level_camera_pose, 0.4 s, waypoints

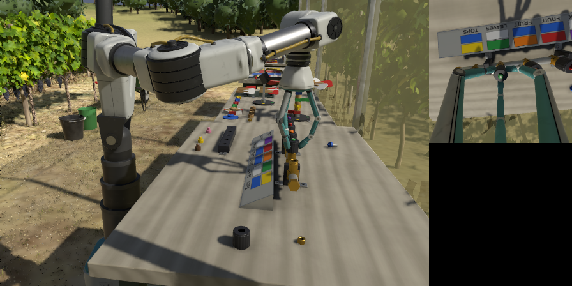R 205 285 854, 0 100 0, 73 0 69, 25, tips 0 -18 198, 16 10 199, -17 10 199. Base. Camera 387, 0 31 95, 100 0 0
R551571463500600500573500569025t500500500i500500500m500500500 B500500500

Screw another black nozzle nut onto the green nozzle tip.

R552572463500600500551500586030t500497500i502501500m497502500
